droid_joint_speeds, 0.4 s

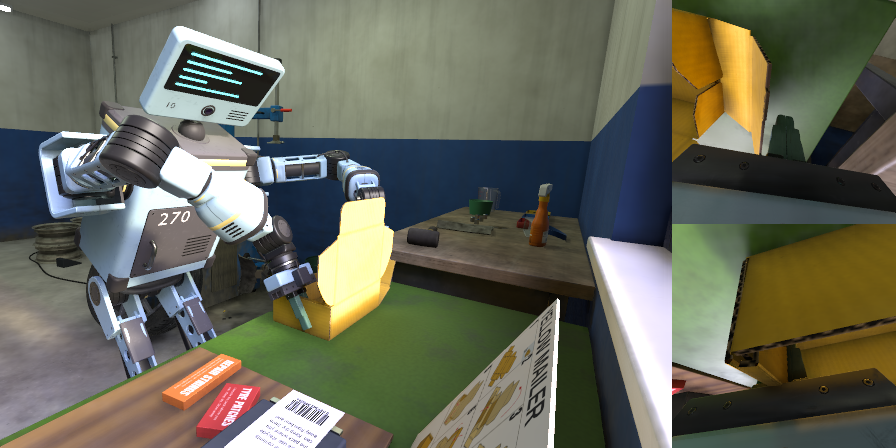R joints 132 12 -126 99 -119 56 -77, 578 -51 25, 53 0 -85, 1 100 0, 9. L joints 135 54 -119 100 -88 57 -137, 570 306 65, 25 -13 -96, 4 99 -12, 0. Torso joints 380. Base. Camera 1008 -647 375, -52 84 -18, 84 54 5

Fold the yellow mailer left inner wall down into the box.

[0.01, 0.00, 0.00, 0.00, 0.01, 0.00, 0.00, 0.93, -0.04, -0.06, 0.08, 0.03, 0.21, -0.18, -0.03, 0.89, -0.002, 0.000, 0.000, 0.000]
